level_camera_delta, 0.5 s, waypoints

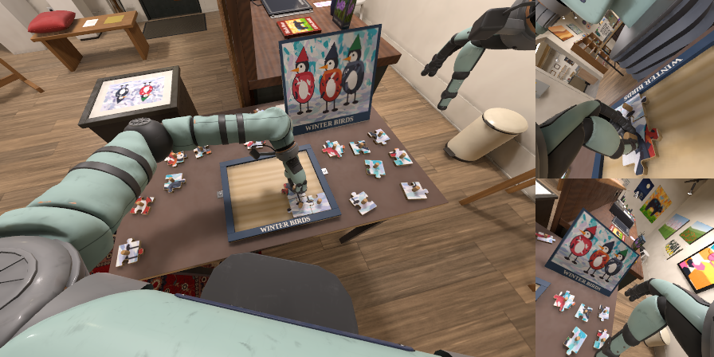R 299 213 309, 0 100 0, 18 0 98, 81, tips 13 -10 103, 18 89 104, 3 90 105. L 62 497 250, 6 100 0, -58 3 81, 6, tips 13 -29 105, 21 -47 106, 5 -47 106. Camera 528, -4 87 50, 100 4 0

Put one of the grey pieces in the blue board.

R500500500500500500500 L500483500500500500519t500509500i500489500m500488499
